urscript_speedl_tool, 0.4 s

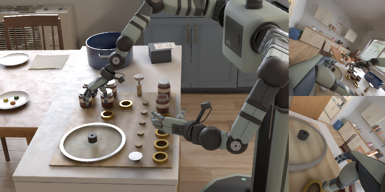R -242 896 1544, -5 100 -5, -96 -6 -27, 66, tips 12 0 104, 20 78 106, 5 78 105, -8 34 55. L 45 740 1184, -11 14 98, 99 1 11, 81, tips 13 10 103, 18 -89 104, 3 -89 105, -11 -90 102. Base. Camera 1792, -2 49 87, 100 5 0

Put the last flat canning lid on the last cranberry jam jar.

speedl(in_tool([0.285, -0.069, 0.039, 0.02, -0.02, -0.42]), a=5) # right
rq_move(48) # right
set_thumb([0.000, 0.000, 0.000]) # right
set_index([0.000, 0.000, 0.000]) # right
set_middle([0.000, 0.000, 0.000]) # right
set_ring([0.000, 0.000, 0.000]) # right
speedl(in_tool([0.000, 0.000, 0.000, 0.00, 0.00, 0.00]), a=5) # left
rq_move(0) # left
set_thumb([0.000, 0.000, 0.000]) # left
set_index([0.000, 0.000, 0.000]) # left
set_middle([0.000, 0.000, 0.000]) # left
set_ring([0.000, 0.000, 0.000]) # left
set_base([0.000, 0.000, 0.000])
